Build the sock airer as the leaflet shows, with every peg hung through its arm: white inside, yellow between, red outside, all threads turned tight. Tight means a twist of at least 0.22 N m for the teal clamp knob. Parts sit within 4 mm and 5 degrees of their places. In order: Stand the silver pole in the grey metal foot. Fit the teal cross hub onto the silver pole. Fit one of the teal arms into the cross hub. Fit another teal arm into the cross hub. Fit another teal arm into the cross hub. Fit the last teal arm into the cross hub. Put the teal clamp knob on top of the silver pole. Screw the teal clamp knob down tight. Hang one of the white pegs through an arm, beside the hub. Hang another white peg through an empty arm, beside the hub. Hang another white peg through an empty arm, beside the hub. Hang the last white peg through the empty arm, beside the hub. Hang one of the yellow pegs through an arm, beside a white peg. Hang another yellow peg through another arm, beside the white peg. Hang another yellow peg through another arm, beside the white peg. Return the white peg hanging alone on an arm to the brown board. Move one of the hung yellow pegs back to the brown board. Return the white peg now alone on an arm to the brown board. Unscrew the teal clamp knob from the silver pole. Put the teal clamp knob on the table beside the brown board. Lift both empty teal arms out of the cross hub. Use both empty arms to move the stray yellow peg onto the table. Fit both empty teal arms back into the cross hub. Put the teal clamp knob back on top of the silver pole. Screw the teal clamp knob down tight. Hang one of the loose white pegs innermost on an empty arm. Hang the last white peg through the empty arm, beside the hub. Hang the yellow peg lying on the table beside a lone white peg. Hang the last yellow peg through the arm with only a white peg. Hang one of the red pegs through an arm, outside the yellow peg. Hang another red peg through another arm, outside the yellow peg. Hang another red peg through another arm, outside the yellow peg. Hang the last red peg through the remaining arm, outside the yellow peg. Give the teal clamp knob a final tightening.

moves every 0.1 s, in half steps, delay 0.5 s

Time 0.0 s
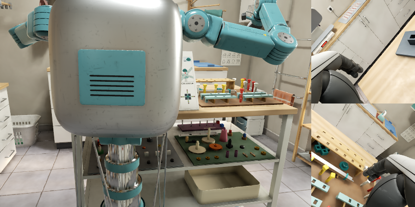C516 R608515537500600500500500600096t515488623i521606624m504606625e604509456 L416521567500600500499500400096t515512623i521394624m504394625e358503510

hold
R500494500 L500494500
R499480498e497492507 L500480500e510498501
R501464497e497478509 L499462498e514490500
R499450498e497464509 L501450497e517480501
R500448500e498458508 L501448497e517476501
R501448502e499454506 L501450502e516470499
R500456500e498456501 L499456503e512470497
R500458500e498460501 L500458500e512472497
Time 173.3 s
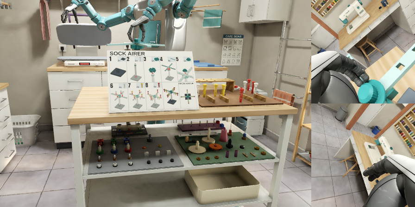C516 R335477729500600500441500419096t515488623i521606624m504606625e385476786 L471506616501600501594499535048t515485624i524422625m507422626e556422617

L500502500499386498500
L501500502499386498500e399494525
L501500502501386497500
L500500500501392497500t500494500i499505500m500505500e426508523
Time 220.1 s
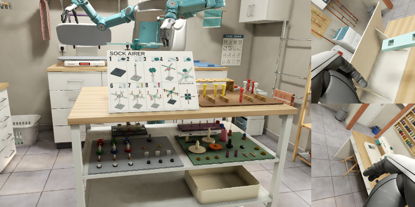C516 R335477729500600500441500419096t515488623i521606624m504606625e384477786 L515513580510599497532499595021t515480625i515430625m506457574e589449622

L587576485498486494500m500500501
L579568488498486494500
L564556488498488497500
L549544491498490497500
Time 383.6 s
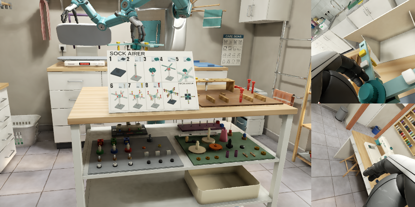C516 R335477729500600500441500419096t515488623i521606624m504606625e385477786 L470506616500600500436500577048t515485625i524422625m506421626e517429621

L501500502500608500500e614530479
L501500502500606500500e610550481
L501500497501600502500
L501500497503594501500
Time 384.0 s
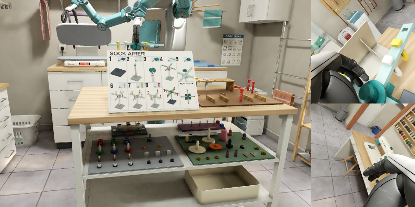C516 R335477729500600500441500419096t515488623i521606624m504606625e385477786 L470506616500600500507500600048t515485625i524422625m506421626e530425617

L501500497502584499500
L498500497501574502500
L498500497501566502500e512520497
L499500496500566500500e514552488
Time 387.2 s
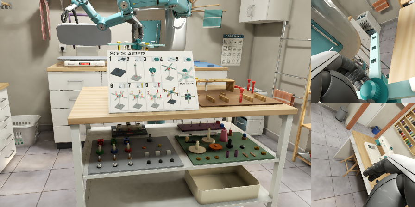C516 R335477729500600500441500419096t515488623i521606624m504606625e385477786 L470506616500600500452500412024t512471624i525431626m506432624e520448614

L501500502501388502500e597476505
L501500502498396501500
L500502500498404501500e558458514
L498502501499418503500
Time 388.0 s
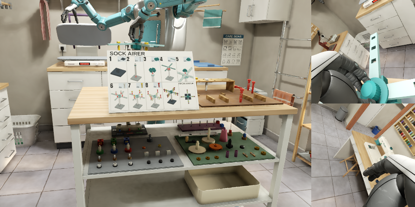C516 R335477729500600500441500419096t515488623i521606624m504606625e385477786 L471506616501600499588499452024t514472624i524431626m506434624e557444610

L499502503500434500500e502530492
L500502500500430500500e494542487
L499502498500414500500t506489497i499509498e470544484
L499502498500396500500i499510497
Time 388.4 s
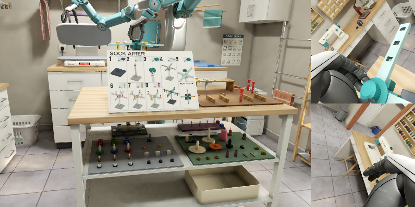C516 R335477729500600500441500419096t515488623i521606624m504606625e385477786 L471506616500600500600500501024t514471624i524431626m506434624e562433614

L499502498500386500500
L499502498500384500500e391492499
L499502498499384498500e383482509
L500500500499386498500
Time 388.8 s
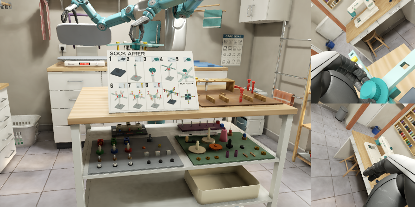C516 R335476729500600500441500419096t515488623i521606624m504606625e384477786 L471506616500600500588500547024t514472624i524432626m506434624e562437613

L501502502501386497500e395494522
L501502502501388497500e404472533
L500500500501400497500e419462537
L498500501499414498500e440470533
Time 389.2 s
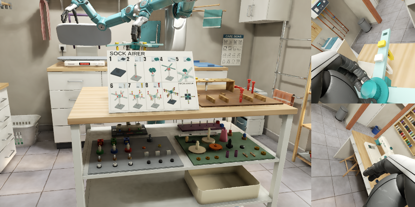C516 R335477729500600500441500419096t515488623i521606624m504606625e384477786 L470506616499600501527500596024t515472624i524431625m506434624e546440611

L500500500499436498500e460486522
L501500502500456500500t502492498i499508498e474492515
L501500502500476500500t501497500i500503500
L500502500t500501500i500499500m500499500
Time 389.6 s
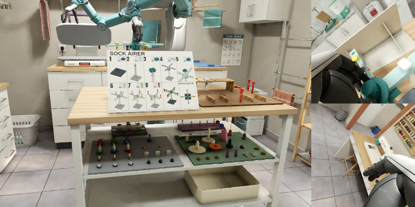C516 R335477729500600500441500419096t515488623i521606624m504606625e385477786 L471506616499600500449499586024t516472624i524431625m506434624e525436615

Lt500501500i500499500m500498500
Lt501502500i499498500m500497500
Lt501503500i500498500m500497500
Lt501508500i500494500m500494501
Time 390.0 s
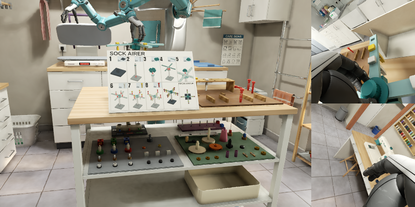C516 R335477729500600500441500419096t515488623i521606624m504606625e385477786 L470506616499600500418500558024t515472624i524431625m506434624e516432620

Lt500513500i500490499m500491501
Lt500514500i499489499m500492501
L500500500t500507500
Lt500501500i499500500m500497501
L500498500500508500500i500503501m500498501
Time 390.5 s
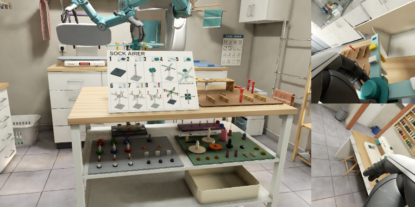C516 R335477729500600500441500419096t515488623i521606624m504606625e385477786 L470506616499600499418500557028t515473624i524429626m506432624e515432620

L500496500500524500500
L500496500500544500500i500502500
L500498500500562500500e526482495
L500500500500580500500i500501500
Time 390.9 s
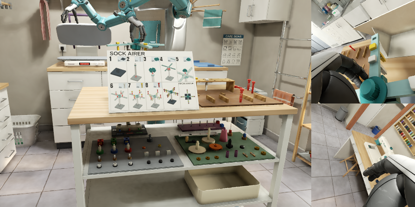C516 R335477729500600500441500419096t515488623i521606624m504606625e385477786 L470506616500600499418500557051t515487624i524418625m506423625e515432620

L500500500500598500500e559476487
L500500500500608500500
L500500500500612500500
L501500502500612500500e603498481
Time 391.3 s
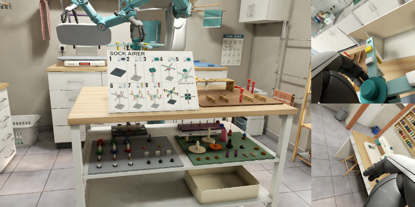C516 R335477729500600500441500419096t515488623i521606624m504606625e385477786 L470506616500600500428500570049t515485624i524421626m506422626e517430620

L502500499500612500500
L500500500500610500500e617530484
L500500500500608500500
L502500499502598499500
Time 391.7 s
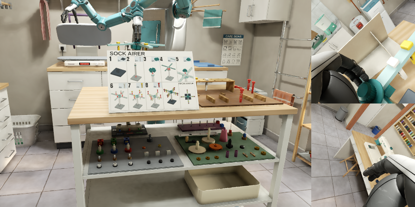C516 R335477729500600500441500419096t515488623i521606624m504606625e385477786 L470506616500600500488500599048t515485624i524422626m506422626e528426617

L501500497503582501500
L499500498501568502500
L498500497501562502500
L499498496500562500500e510530493
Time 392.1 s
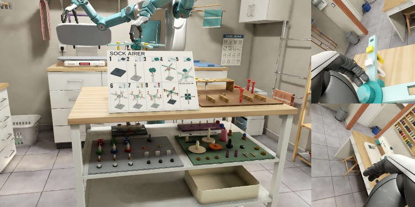C516 R335477729500600500441500419096t515488623i521606624m504606625e385477786 L470506616500600499564500577048t515485624i524422626m506422626e550428614

L501500497500564500500
L502502499500566500500
L500500500500570500500
L498500501500582500500
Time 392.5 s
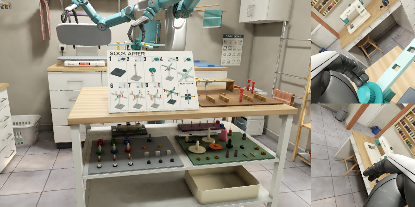C516 R335477729500600500441500419096t515488623i521606624m504606625e385477786 L471506616500600500597500525048t515485624i524422626m506422626e561431614

L498500501500594500500
L498500501500604500500e423528489
L500500500500612500500
L498500501500614500500
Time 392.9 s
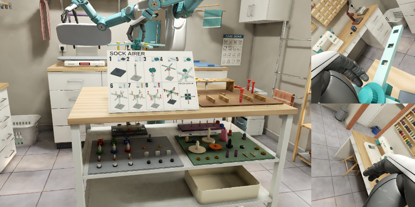C516 R335477729500600500441500419096t515488623i521606624m504606625e385477786 L471506616500600500598500480048t515485624i524422626m506422626e562438612

L498502501499614498500e391512510
L500502500497614499500
L500500500497614499500t500498500i500503500m500503500e403496524
L500500500496602498500t500495500i500505500m500505500
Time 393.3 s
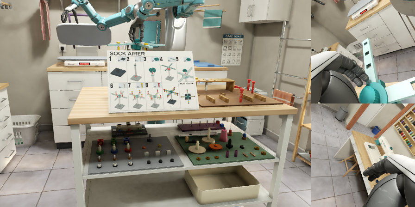C516 R335477729500600500441500419096t515488623i521606624m504606625e385477786 L471506616500600500565500424048t515485624i524422626m506422626e552447610

L499500498496586498500i500505500m500505500
L501500497496564498500t500496500i500505500m500505500e458490516
L501500497497546499500t500496500i500506500m500505500e473480511
L502500499497526499500i500505500m500505500
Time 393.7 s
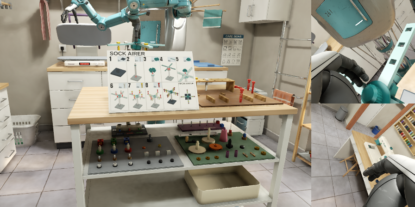C516 R335477729500600500441500419096t515488623i521606624m504606625e384477786 L470506616499600501489501401048t515485624i524422626m506422626e531450611

Lt500496500i500506500m500505500e493488504
Lt499496500i500506500m500505500
Li500506500m500506500
L500500500500486500500t500501500i500500499m500506500
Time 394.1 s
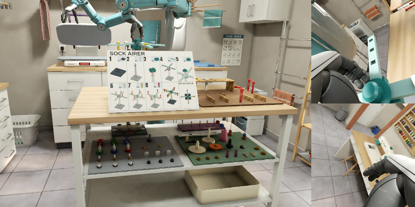C516 R335477729500600500441500419096t515488623i521606624m504606625e385477786 L470506616499600501432500426039t516481624i524427626m506427626e518449615

L499500498500470500500m500506500
L499500498500448500500m500506500
L502500499500432500500m500506500e539500483
L502500499500412500500t500497500m500501499
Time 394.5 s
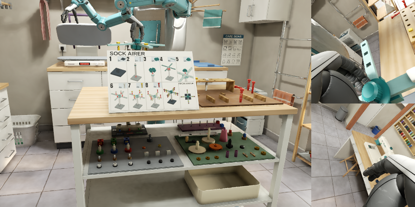C516 R335477729500600500441500419096t515488623i521606624m504606625e385477786 L471506616500600500424500435029t515477624i524433626m506433626e516446616

L502500499500396500500t501492499i500502500m500502498
L502502499501388502500t502486497i499504499m500504497
Re498500501 L502500499501386502500t502486497i499505499m500506497e609494483
L503500501501386502500t502491498i499506498
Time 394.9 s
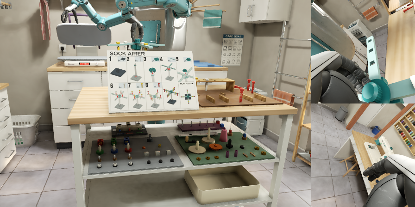C516 R335477729500600500441500419096t515488623i521606624m504606625e385477786 L470506616500600500439500420027t515479624i524433625m506440626e519447615

L502498503501386502500t504491499i499508499m500504499e609478501
L502498503501390502500
L502498503501396502500t505490498e572458514
L501500504501410502500t505488498i499508498m499505499
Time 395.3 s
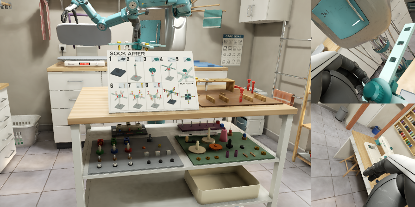C516 R334477729500600500441500419096t515488623i521606624m504606625e385477786 L470506616500600499506499400021t515474624i524433625m506443624e534448610

L501500504501426502500t505488497
L501500504501436502500i499509497
L502500503500440500500
L502500503500442500500t504488497i499511497m501500500e499468510
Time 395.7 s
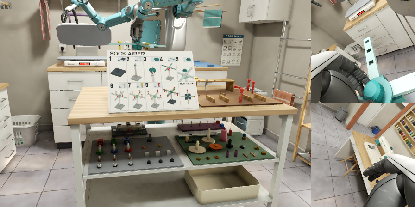C516 R335477729500600500441500419096t515488623i521606624m504606625e385477786 L470506615501600499577499436017t513473624i523435625m506445624e555444610

L501502504500440500500e502504499
L499500503500438500500e503530491
L499500503498434501500e491544487
L497500502498416501500e466542485
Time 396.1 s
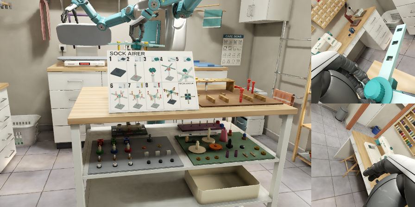C516 R335477729500600500441500419096t515488623i521606624m504606625e385477786 L470506615500600500599500488014t514471624i524435626m505449623e561434613

L496500501498396501500t507488497
L494500502498386501500
L495500503498386501500e387490501
L495500503499386498500e380484511
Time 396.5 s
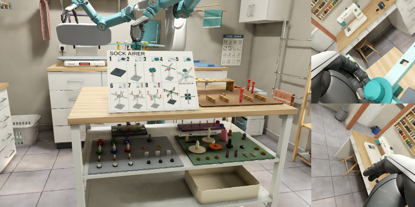C516 R335476729500600500441500419096t515488623i521606624m504606625e385477786 L471506616501600501595499531014t513472624i524435625m506449623e562432614

L497500502499386498500e387486518
L497500502499386498500
L497500499499388498500e410496527
L498500497499402498500e425482531
